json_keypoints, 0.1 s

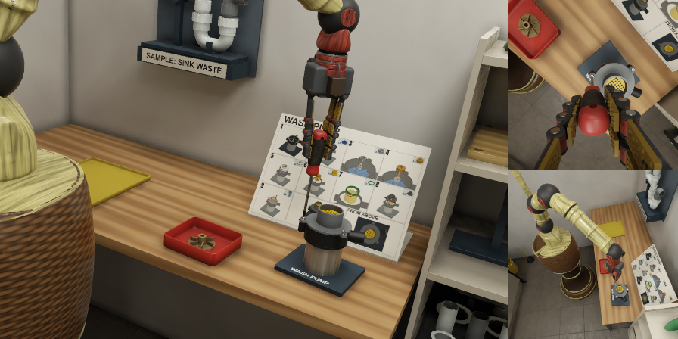R 469 -469 300, -1 1 -100, 68 -73 -1, 30. Base. Camera -635 -738 666, 88 32 -36, 38 -92 11
{"arm": {"points": [469.3, -469.7, 420.3, 451.5, -450.4, 300.5, 485.8, -487.5, 300.1]}, "base": [0.0, 0.0, 0.000]}

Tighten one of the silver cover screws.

{"arm": {"points": [472.2, -468.8, 420.9, 451.5, -462.3, 301.1, 490.8, -474.5, 300.7]}, "base": [-0.1, 0.0, 0.000]}
